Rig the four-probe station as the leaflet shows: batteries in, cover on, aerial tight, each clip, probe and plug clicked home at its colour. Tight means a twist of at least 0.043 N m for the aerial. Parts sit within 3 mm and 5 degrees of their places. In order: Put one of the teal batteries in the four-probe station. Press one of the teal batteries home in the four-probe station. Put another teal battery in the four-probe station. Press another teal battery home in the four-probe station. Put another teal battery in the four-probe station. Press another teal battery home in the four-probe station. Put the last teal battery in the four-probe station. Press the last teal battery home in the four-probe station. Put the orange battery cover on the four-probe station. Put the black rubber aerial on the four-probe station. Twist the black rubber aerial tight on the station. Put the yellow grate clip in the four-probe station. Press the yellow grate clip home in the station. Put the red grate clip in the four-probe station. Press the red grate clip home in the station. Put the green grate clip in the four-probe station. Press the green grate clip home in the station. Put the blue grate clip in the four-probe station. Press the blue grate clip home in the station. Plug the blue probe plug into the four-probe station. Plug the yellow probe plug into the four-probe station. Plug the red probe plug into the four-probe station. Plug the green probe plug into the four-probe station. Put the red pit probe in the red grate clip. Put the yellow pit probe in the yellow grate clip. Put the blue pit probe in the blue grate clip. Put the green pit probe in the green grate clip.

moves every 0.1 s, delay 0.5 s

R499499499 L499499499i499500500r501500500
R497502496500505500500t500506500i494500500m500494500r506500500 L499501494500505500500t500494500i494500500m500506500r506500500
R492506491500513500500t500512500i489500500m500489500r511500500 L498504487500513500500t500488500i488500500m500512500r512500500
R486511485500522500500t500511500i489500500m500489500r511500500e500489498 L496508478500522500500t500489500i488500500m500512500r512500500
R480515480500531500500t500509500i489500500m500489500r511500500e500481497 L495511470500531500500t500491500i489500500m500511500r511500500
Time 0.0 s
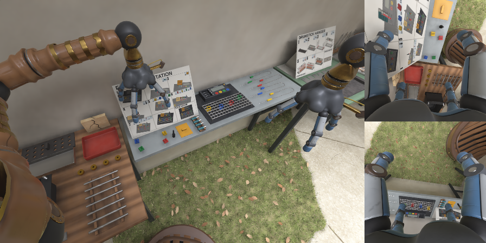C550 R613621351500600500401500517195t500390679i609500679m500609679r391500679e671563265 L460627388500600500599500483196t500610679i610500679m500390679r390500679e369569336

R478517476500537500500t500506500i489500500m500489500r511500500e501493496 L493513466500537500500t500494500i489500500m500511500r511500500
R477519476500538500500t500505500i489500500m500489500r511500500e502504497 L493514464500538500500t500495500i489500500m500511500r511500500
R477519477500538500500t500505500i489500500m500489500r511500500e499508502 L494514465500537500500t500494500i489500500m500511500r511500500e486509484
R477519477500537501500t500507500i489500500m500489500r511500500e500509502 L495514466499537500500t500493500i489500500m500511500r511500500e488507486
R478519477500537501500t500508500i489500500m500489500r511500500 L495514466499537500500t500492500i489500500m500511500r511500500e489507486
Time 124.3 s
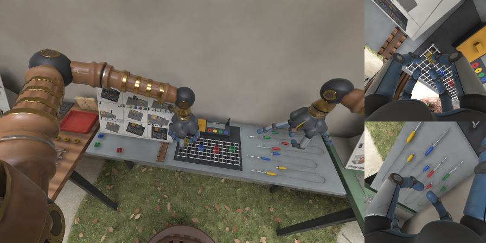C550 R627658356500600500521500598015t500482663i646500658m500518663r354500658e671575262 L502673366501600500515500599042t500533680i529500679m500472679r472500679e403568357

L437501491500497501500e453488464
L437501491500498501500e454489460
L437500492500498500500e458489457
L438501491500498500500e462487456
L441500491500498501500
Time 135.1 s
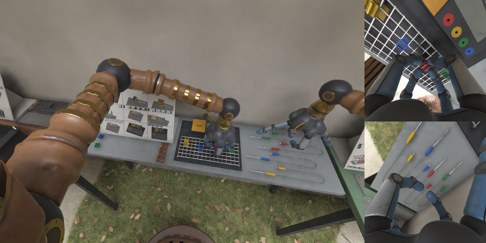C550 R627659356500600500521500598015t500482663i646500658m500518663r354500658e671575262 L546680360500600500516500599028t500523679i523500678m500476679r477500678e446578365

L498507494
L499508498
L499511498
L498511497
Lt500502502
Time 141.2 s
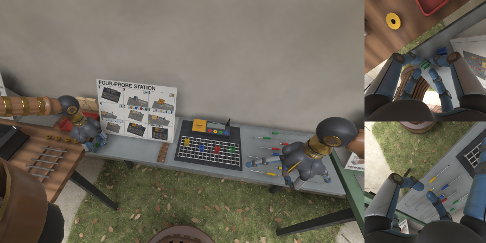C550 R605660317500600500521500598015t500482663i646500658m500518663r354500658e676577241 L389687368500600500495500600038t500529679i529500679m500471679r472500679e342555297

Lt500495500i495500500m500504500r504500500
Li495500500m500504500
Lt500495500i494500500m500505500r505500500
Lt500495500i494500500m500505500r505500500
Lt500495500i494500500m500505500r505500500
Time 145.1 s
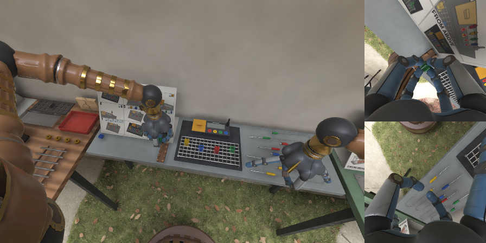C550 R605660317500600500521500598015t500482663i646500658m500518663r354500658e675577240 L481671365500600500507500600019t500519678i519500679m500481678r480500678e388555350

L563499497500502499500e560511514
L563499496500503499500e561510509
L564499496e562510506
L563501496501502499500e561512502
L561502498501503499500e559511498
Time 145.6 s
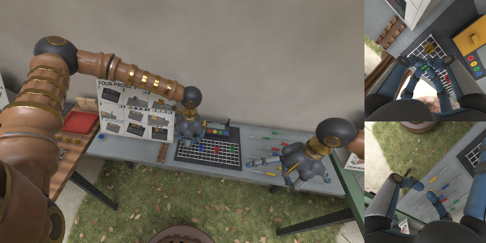C550 R605660317500600500521500598015t500482663i646500658m500518663r354500658e675577240 L517670363500600500511500599019t500519678i519500679m500481678r480500678e420561363

L555508497e555516495
L543510497501501499500e542515494
L528511498501501498500e528513495
L513506500501501498500
L502501500
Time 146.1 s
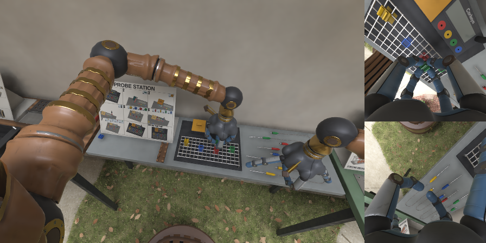C550 R605660317500600500521500598015t500482663i646500658m500518663r354500658e674577241 L552671362500600499515501599019t500519678i519500679m500481678r480500678e453567365

hold
hold
hold
hold
L498499500
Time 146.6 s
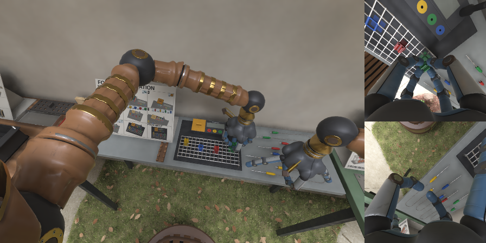C550 R604659317500600500521500598015t500482663i646500658m500518663r354500658e674577241 L567675361501600499517500599019t500519678i519500679m500481678r480500678e467571363

L497499500
hold
Lt500491495i486501492r514501493
hold
hold
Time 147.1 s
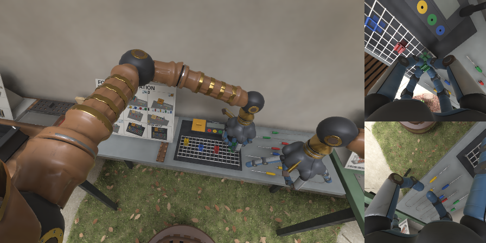C550 R604660317500600500521500598015t500482663i646500658m500518663r354500658e674577241 L566675361501600500517500599019t500519678i519500679m500481678r480500678e466571363

L499506499500501501500
L499512499501502501500
L499511498501502500500
L499507498
L499505499
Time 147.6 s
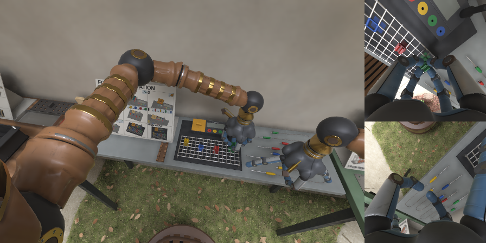C550 R604660317500600500521500598015t500482663i646500658m500518663r354500658e674577241 L566675361501600500517500599019t500519678i519500678m500481678r480500678e466571364

L499505499
hold
hold
hold
Lt500495498i493500497m500506497r507500497
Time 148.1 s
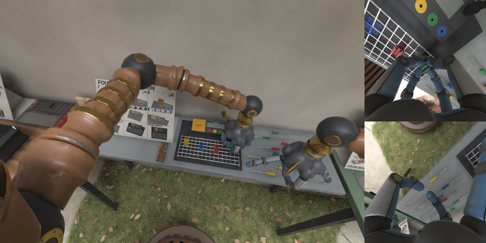C550 R604660317500600500521500598015t500482663i646500658m500518663r354500658e674577241 L566680361500600500519500598019t500519678i518500678m500481678r480500678e467574363

Lt500501500i499500500m500501500r501500500
Li501500500m500499500r499500500
Lt500501500i501500500m500498500r499500500
Lt500501499i502500499m500498499r498500499
hold
Lt500501500i502500500
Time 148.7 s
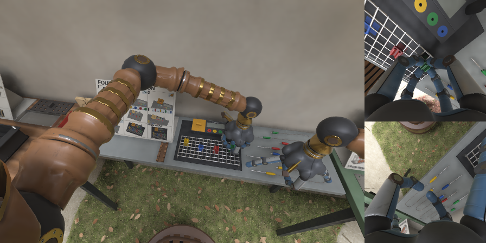C550 R604660317500600500521500598015t500482663i646500658m500518663r354500658e674577241 L566681361500600501519499598020t500520679i519500679m500481678r480500679e467575363

Lt500501500
L499496499
L499489499i502500500
L499485496i502500500
L498487491m500499501e502491500
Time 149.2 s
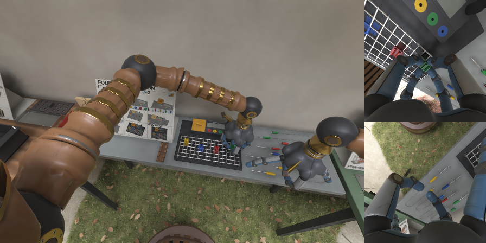C550 R604660317500600500521500598015t500482663i646500658m500518663r354500658e674577241 L566681361500600500519499598024t500522678i520500678m500478677r477500678e467575363

L496493487t500501501
L496499486500500501500i501500501r499500501
L497504489m500499501
L499505495
L499508496
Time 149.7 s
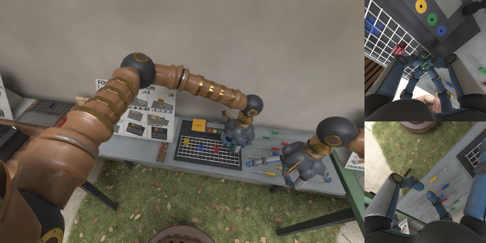C550 R604660317500600500521500598015t500482663i646500658m500518663r354500658e674576241 L566677360501600501519499598025t500523678i522500678m500478677r477500678e467572363

L498511496
L498512496
hold
hold
L498505497t500505502i503500500m500497500r497500500
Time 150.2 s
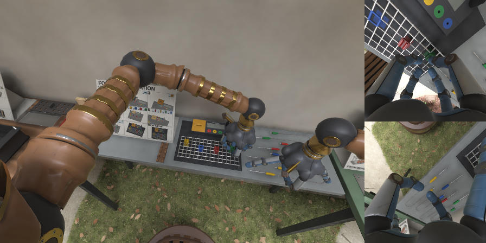C550 R605660317500600500521500598015t500482663i646500658m500518663r354500658e674577241 L566677356500600502519499598028t500524679i524500679m500476679r476500679e467572363

L499500499t500508502i505500500m500495500r495500500
L499500500t500508502
L499498500t500509502
L496491500t500508502e497494501
L491484501499499500500
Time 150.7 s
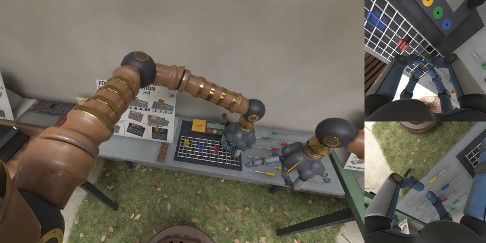C550 R605661317500600500521500598015t500482663i646500658m500518663r354500658e675577241 L566678357500600503519497598028t500523678i524500679m500476679r476500679e468572364

L479481503500495500500t500498500
L465482505500491500500t500496499e467486506
L449488507500488499500e453489506
L438494510500485499500e443491504
L433498510500484500500e440492499
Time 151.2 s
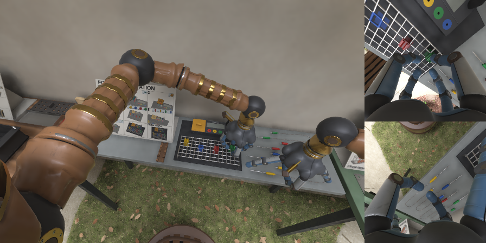C550 R604659317500600500521500598015t500482663i646500658m500518663r354500658e674576241 L564674357499600501519499598042t500533680i529500679m500471679r471500679e467570363

L434499510501485500500e441493496
L435500510501485500500e439494492
L435498510500485500500e441492489
L433500510500485500500e443492485
L433500510501485500500
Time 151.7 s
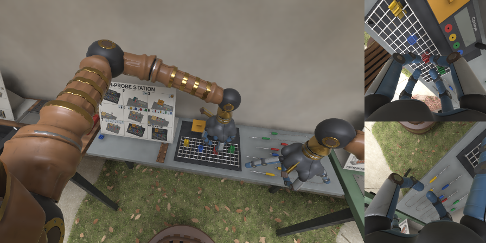C550 R605661317500600500521500598015t500482663i646500658m500518663r354500658e675577241 L537669361501600502495498600038t500529679i529500679m500471679r471500679e438563366

L433501510501485500500
L434499510501484500500e447492474
L434500510500484500500e449492471
L435499510500485500500e451493468
L434499510501485499500e452494464
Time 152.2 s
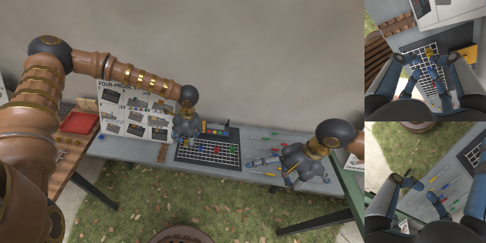C550 R605661317500600500521500598015t500482663i646500658m500518663r354500658e675578240 L501669367501600504466497594038t500529679i529500679m500471679r471500679e404559358

L434500510501485499500e455494462
L434500510501485499500e459494461
L434500510501485499500e465495462
L435499510501485500500
L435499510501485499500
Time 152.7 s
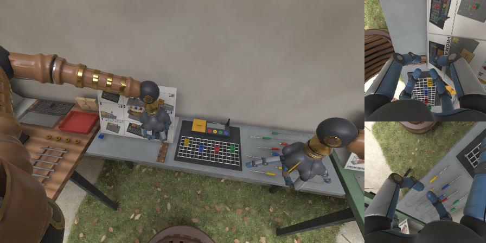C550 R605660317500600500521500598015t500482663i646500658m500518663r354500658e675577240 L465668373501600506440496580038t500529679i529500679m500471679r471500679e374554340

L435500510501485499500e475498464
L435501509501485499500e479498466
R500500499 L438505509501485499500e483503471
L443510508501485499500e487509477
L456512507501489500500
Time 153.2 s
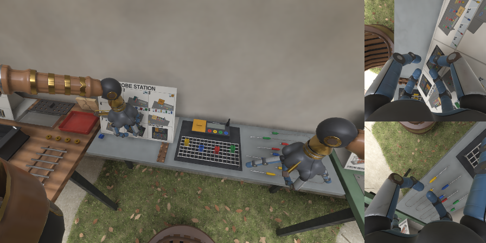C550 R605660317500600500521500598015t500482663i646500658m500518663r354500658e675577240 L429668380502600508420497559038t500529679i529500679m500471679r471500679e353552317

L471513504501492500500
L486508502
hold
hold
hold
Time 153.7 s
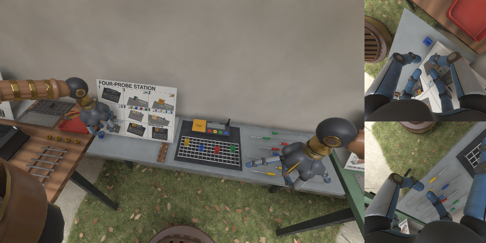C550 R605660317500600500521500598015t500482663i646500658m500518663r354500658e676577241 L398672385502600509407499536038t500529679i529500679m500471679r471500679e344554301

hold
hold
hold
L501499498
hold
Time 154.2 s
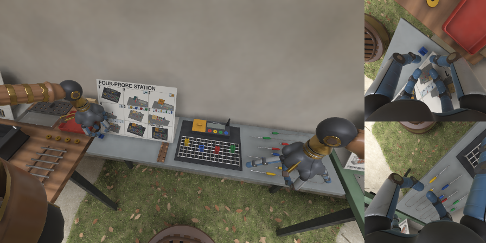C550 R605660317500600500521500598015t500482663i646500658m500518663r354500658e675577241 L394675385502599510406498533038t500529679i529500679m500471679r471500679e343556300

L501499499
hold
hold
L494509495i498500499m500502499r502500499
L489519492t500496498i493500497m500507497r507500497
L488522492t500498500i497500500m500503500r503500500e497513496
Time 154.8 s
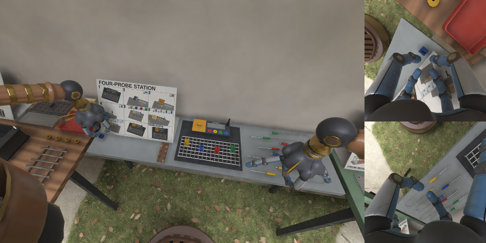C550 R605660317500600500521500598015t500482663i646500658m500518663r354500658e676577241 L394675385502599510406498533038t500529679i529500679m500471679r471500679e344556300

L491520494501501500500t500498499i498500499m500502499r502500499e499511499
L496517497t500496498i494500497m500506497r506500497
L500512498t500501500i500499500m501500500r500499500
L500505499t500497499i496500498m500504498r503500499
L500502499t500495498i492500497m500508497r506500498
Lt500492497i489500495m500511495r510500496
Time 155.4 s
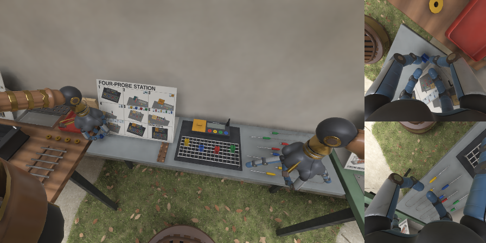C550 R605661317500600500521500598015t500482663i646500658m500518663r354500658e676578241 L390683383502599510406498533032t500527678i525500678m500475678r475500678e342561298

Lr508500496
Lt500499500i496499498m500504499r504500498
Lt500498499i494499497m500505498r506500497
Lm500506497
hold
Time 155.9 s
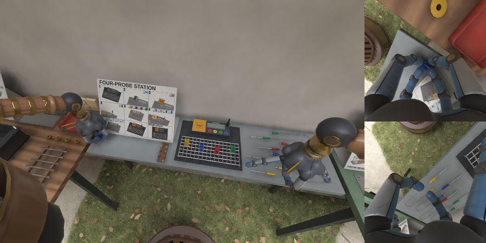C550 R605660317500600500521500598015t500482663i646500658m500518663r354500658e675577241 L389687383502599511406498534022t500522676i520500676m500481675r480500676e342563298

Li493500496m500507496r507499496
Lt500497498
hold
Lr508499496
Li492499496
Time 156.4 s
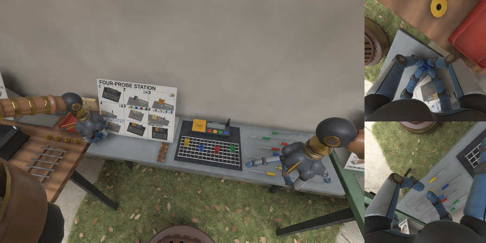C550 R605660317500600500521500598015t500482663i646500658m500518663r354500658e675577241 L389687383502599510406498534020t500521676i519500676m500482676r481500676e342563298

L501498499
L501490499
L502482499
L507477498
L514475497500499500500e504483506
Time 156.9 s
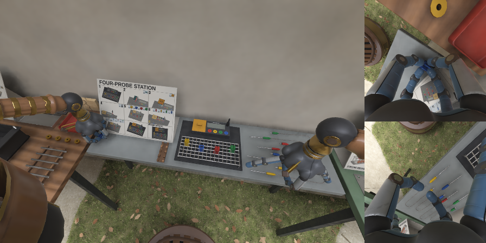C550 R605660317500600500521500598015t500482663i646500658m500518663r354500658e675577241 L389687382502599510406498534020t500521676i519501675m500482675r481500676e342563298

L528473495499498500500
L541472494
L552481493500498500500e512492523
L558492492500498500500e516499531
L561498490500498500500e519505535
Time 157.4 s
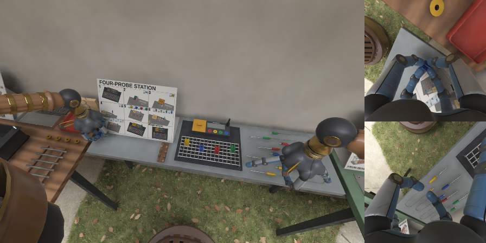C550 R605660317500600500521500598015t500482663i646500658m500518663r354500658e676577241 L392680382502599511406498534020t500521676i519501675m500482675r481500676e342557298

L561500490500498500500e520507536
L561499490500498499500e523510537
L561499490499498499500e527512539
L561500490r507500496e532514541
L561499490500498499500e535514540
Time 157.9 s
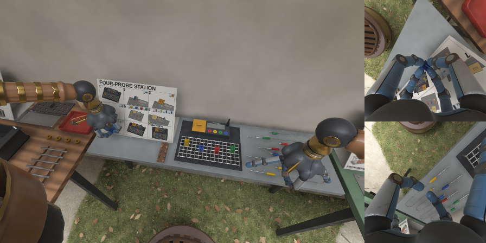C550 R605661317500600500521500598015t500482663i646500658m500518663r354500658e675577241 L417670379501599510405497530020t500521676i519501675m500482675r481500676e349553311

L561499491m501507496e539511540
L561500490500498500500
L561499490500498500500
L560499491500498499500i493498497
L560500491500498499500e551513532
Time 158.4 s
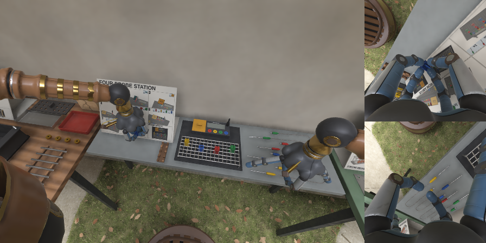C550 R605660317500600500521500598015t500482663i646500658m500518663r354500658e675577241 L451670374501600510404498526020t500521676i519501675m500482675r481500676e364559332

L560499490e555510530
L560499490501498500500i492499496e558510527
L559500490m500506497r507498497e559511523
L557504491500498499500e557513518
L552508491500498499500
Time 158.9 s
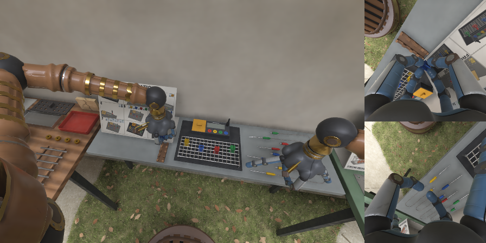C550 R605660317500600500521500598015t500482663i646500658m500518663r354500658e675577240 L485670369500600510402498522020t500521676i519501676m500482675r481501675e390566351

L539510493
L525510495501499499500i491499495
L511506498
hold
L499499499500500499500r507498496
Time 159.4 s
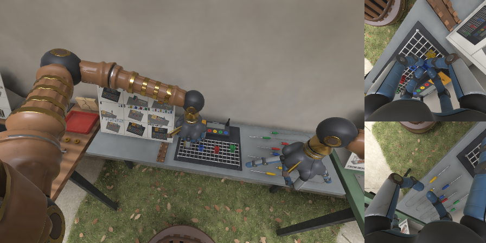C550 R605660317500600500521500598015t500482663i646500658m500518663r354500658e675577240 L517672364499600510402498518018t500520675i519501676m500483675r482501675e420572363

L499499499
L499501499t500498500
L498506499
L498511499
L498510499
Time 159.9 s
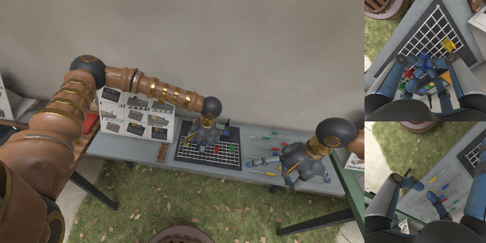C550 R605660317500600500521500598015t500482663i646500658m500518663r354500658e675577240 L527675363500599511401498517018t500520675i519501676m500483675r481501676e428576364

L499507499
L499505499
L499505499
L499505499m500505498
hold
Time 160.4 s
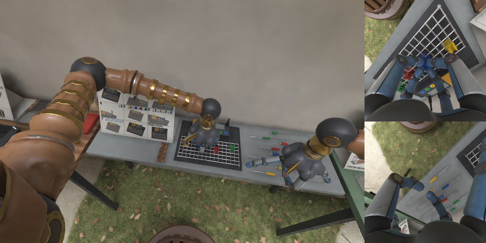C550 R605660317500600500521500598015t500482663i646500658m500518663r354500658e675577240 L527679363500599510401498517018t500520676i519501676m500483675r482501675e427579364

Lt500498498
hold
Lt500497498i491498495m500503499
hold
L499502499
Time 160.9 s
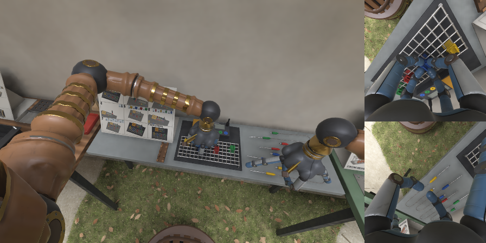C550 R605660317500600500521500598015t500482663i646500658m500518663r354500658e675577241 L527680363500599511401498517017t500520676i519501675m500484674r482501675e428580364

L498501499
hold
Lr506497497
L499501499
hold
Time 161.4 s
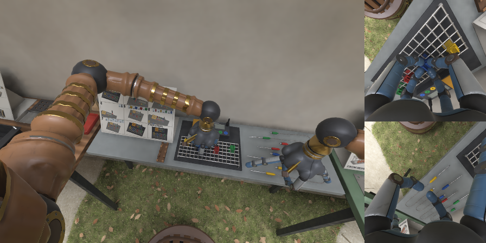C550 R605660317500600500521500598015t500482663i646500658m500518663r354500658e675577241 L527680363500599511401498517017t500521675i519501675m500484674r482501675e428579364

L498501499
L499500499m499505498
L500499499t500498499
hold
L500499498r507498497
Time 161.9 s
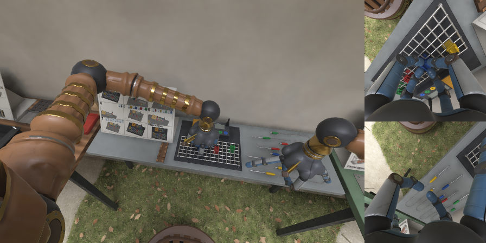C550 R605660317500600500521500598015t500482663i646500658m500518663r354500658e675577241 L527680363500599511401498517018t500520675i519501675m500483675r482501675e427579364

L499498497m500505497
L498500498
hold
L499501499r508498496
Li493499497
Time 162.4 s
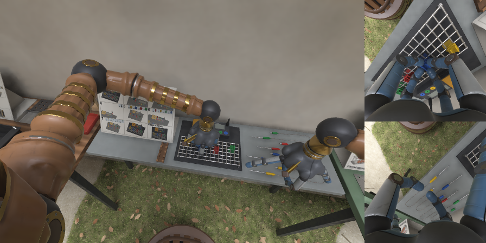C550 R605660317500600500521500598015t500482663i646500658m500518663r354500658e675577240 L527680363500599510401498517018t500520675i519500675m500483675r481500675e428579364

L498500500
L497499499
L498500499
L499499500i493499496
L499498501
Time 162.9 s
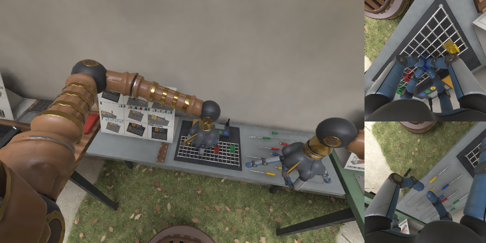C550 R605660317500600500521500598015t500482663i646500658m500518663r354500658e675577240 L527680362500599511401498517018t500520675i517500675m500483675r481500676e427579364

L498499501
L498500500m499506497
L499501500r508499496
L499501500
L499502500
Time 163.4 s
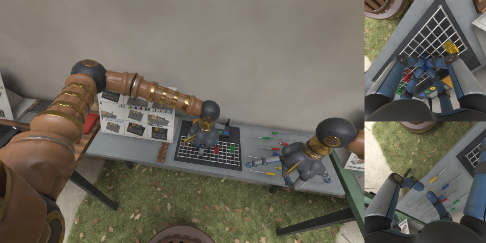C550 R605660317500600500521500598015t500482663i646500658m500518663r354500658e675577240 L527680363500599510401498517018t500520675i518500675m500482675r481500676e427579364

hold
Lt500499500
hold
L499501499
hold
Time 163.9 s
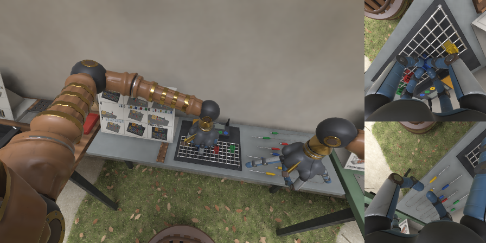C550 R605660317500600500521500598015t500482663i646500658m500518663r354500658e675577241 L526680363500599510401498517018t500519675i518500675m500483675r481500676e427580364

L499501499
L498501499t500498499i495501498m501505498r506500497
L498502499499500500500t500502501i500501501m501499501r500500501
hold
L499503499499500501500i500500501r501499500
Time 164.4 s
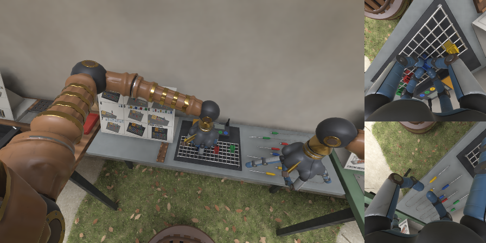C550 R605660317500600500521500598015t500482663i646500658m500518663r354500658e675577241 L527681363500599510401498517017t500519675i518499675m499483675r481500676e427580364

L499502499499500501500r501500499
L498501499499500500500
L498501499498500500500
L499500499
L499499499500500500500
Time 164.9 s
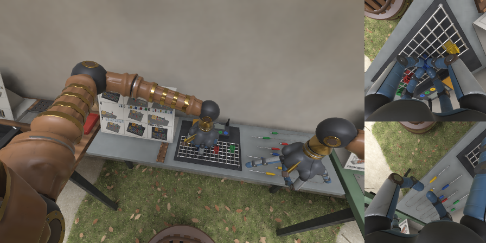C550 R605660317500600500521500598015t500482663i646500658m500518663r354500658e675577241 L527681363500600509401498517017t500520676i517500675m499484674r481500676e427580364

hold
Lr502500500
hold
hold
Li499500500r502500499
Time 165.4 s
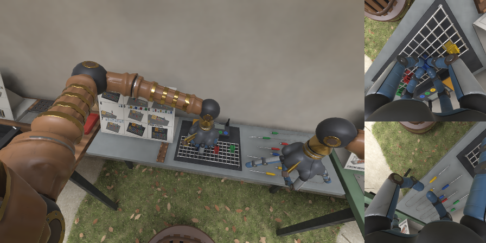C550 R605660317500600500521500598015t500482663i646500658m500518663r354500658e675577241 L527681363499600507401498517018t500521676i517500675m499483675r481500676e427580364

hold
hold
hold
Lm500501500
hold
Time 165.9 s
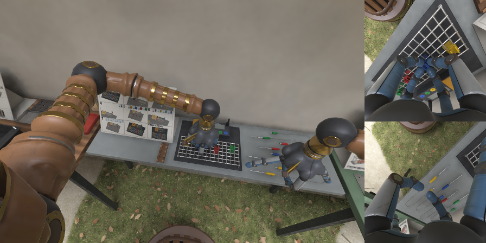C550 R605660317500600500521500598015t500482663i646500658m500518663r354500658e675577240 L527681363500600507401498517018t500521676i517500676m500483675r481500677e427580364

hold
L499501499
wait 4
L498499500
hold
L499499499
